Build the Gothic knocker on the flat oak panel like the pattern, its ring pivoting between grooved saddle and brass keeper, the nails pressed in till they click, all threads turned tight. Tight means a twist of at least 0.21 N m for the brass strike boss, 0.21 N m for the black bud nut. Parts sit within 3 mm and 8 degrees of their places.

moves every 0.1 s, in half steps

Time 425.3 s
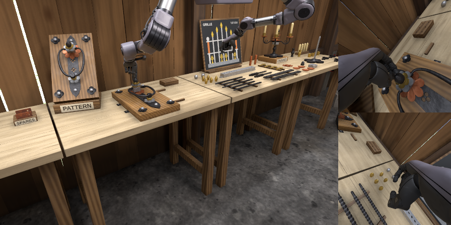C525 R601573636500600500416500555014t516526608i523566610m505543574r489540566l473538559e682505572 L447595569498600504511504401000t508446616i521445623m505442624r488457555l472459551e489525475

Lt511479486i498518492m500523488
Lt511478486i498518492
Lm500523487
L503502495500500500500t511477485i498519491m500524487
hold
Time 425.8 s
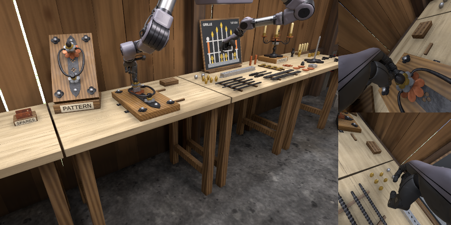C525 R601573636500600500416500555014t516526608i523566610m505543574r489540566l473538559e682505572 L447594569498600505510505401000t509446616i521447623m505442625r488457555l472459551e488525475

Lt511476485
Lt511476484i499517492m500525486
Lt511475484
L502500496500500500500t511475483i499518491
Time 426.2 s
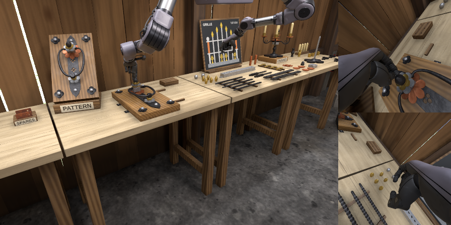C525 R601573635500600500416500555014t516526608i523566610m505543574r489540566l473538559e682505572 L447594570498600506510506401000t509447617i521449623m505443626r488457555l472459551e488525475

Lt511474483m500526485
L501502494t511475482m500525485
Li499515492
Lt512475481
L503506486496500498500t511479484i499512493m500522487r500501501
L504512478495500497500t507496496i500500499m500509495r500502504l500502503
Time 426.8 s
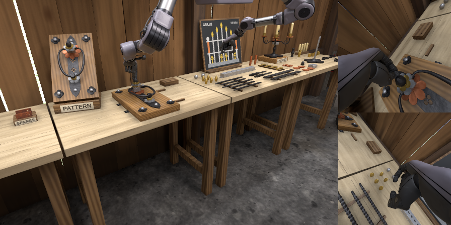C525 R601573636500600500416500555014t516526608i523566610m505543574r489540566l473538559e682505572 L447594570498600506509506401000t509447617i521451622m505442626r488457556l472459551e488525476

L507514472493500496500t502521504i501485503m500493500r500503509l501503506
Lt506532506i502481503m500485501r500501507l501504507
L507508481t506535507i502481502r500501506l500501506
L508498484t506538509i501489501r500501503
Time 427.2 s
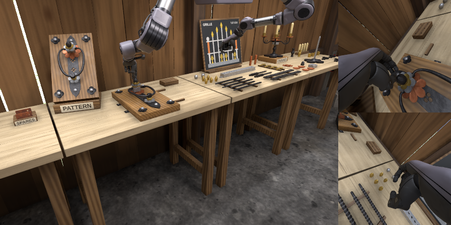C525 R601573636499600500416500555014t516526608i523566610m505543574r489540566l473538559e682505572 L447593569498600505509505401010t513455616i522431625m505429627r489459564l473463558e487524475

L511492478t504539508i500496500m500498499
L512488479t506540508r500500501
L511484487t506525504i500501500m500501499
L499472502t500496501
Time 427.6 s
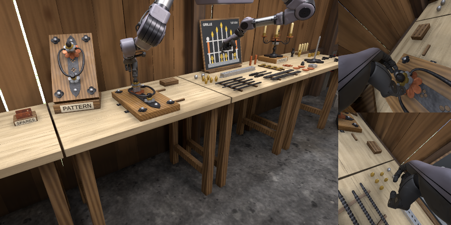C525 R601573635500600500416500555014t516526608i523566610m505543574r489540566l473538559e683505572 L448589567500600503510503401049t519493624i523429625m505429626r489460566l473462559e484519471

L496476503t497486500
Lt497485500m500501499
hold
Lm500501500
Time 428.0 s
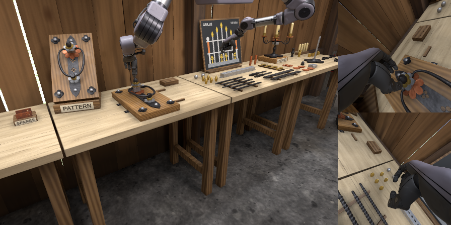C525 R601573635500600500416500555014t516526608i523566610m505543574r489540566l473538559e683505572 L448587567500600503509503400033t515477624i523430625m505430625r489460566l473462559e482517470

L500500500
L502504501
L504516502
L504524502
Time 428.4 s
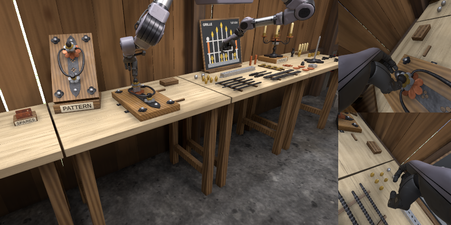C525 R601573635500600500416500555014t516526608i523566610m505543574r489540566l473538559e682505572 L449589567500600503510503401032t515477624i523430625m505430625r489460566l473462559e483519471

L504528502
L500526500
L500526500
L500518500500492500500
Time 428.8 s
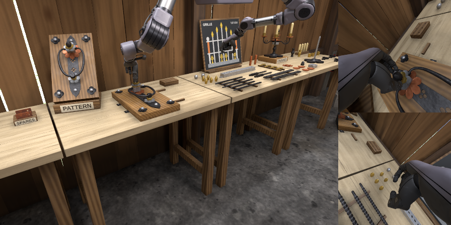C525 R601573635500600500416500555014t516526608i523566610m505543574r489540566l473538559e682505572 L449595567500600503510503401032t515477624i523430625m505430625r489460566l473462559e488523474

L502506501500472500500
L500500500500452500500
L503500499500434500500
L502502501500430500500t500498500i500503500m500504500
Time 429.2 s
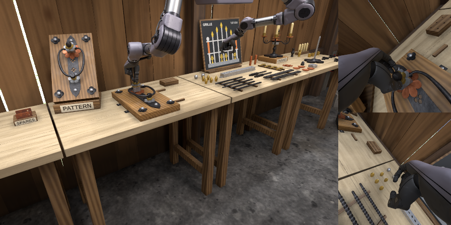C525 R601573635500600500416500555014t516526608i523566610m505543574r489540566l473538559e682505572 L449595567499600503547503412032t515477624i523430625m505430625r489460566l473462559e500529476

L502504501499438502500t500496500i500505500m500505500
L500502500499456502500m500506500
Lt500496500i500505500m500506500
Lt500496500i500505500m500503500
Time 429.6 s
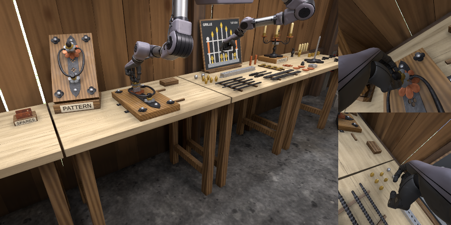C525 R601573635500600500416500555014t516526608i523566610m505543574r489540566l473538559e682505572 L449595567498600502567503426023t515473624i522435626m505435626r489460566l473462559e512534482

Lt500501500i500505500m500500499
Lt501485496i499507498m500508496r500500499l500500499
Lt503468487i499515494m500517492r500500497l500500497
Lt503466486i499516493m500518492
L500500500500504500500t503467486i499517493r500500497
